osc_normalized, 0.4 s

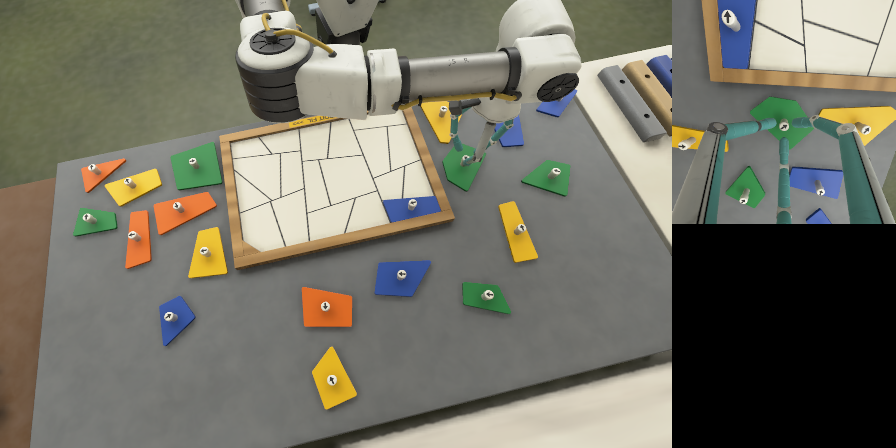R 528 60 52, 0 -1 -100, -79 61 -1, 28, tips 0 -20 199, 18 10 199, -18 10 199. Base. Camera 814 -352 700, -36 12 -92, 41 91 -4

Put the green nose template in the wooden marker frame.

[0.000, 0.003, -0.005, 0.011, 0.004, 0.015, 0.68, 0.000, 0.000, 0.000, 0.000, 0.000, 0.000, 0.000, 0.000, 0.000, 0.000, 0.000, 0.000]
